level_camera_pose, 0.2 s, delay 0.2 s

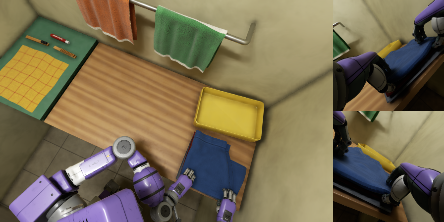R 315 930 -100, 22 88 41, 42 -47 78, 38, tips 15 20 124, 21 73 125, 4 73 125, -12 74 121. L 150 929 -25, 28 91 29, -63 40 -67, 39, tips 15 -20 124, 21 -73 125, 4 -74 125, -12 -74 122. Base. Camera 987, 5 94 33, 100 -5 0
R579732225522588541542453578038t500500500i500500500m500500500r500500500 L537732244528591529437540433039t500500500i500500500m500500500r500500500 B500500500

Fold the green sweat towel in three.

R579732224521588541542453578038i500501500 L537732243528591529437540433039r500499500
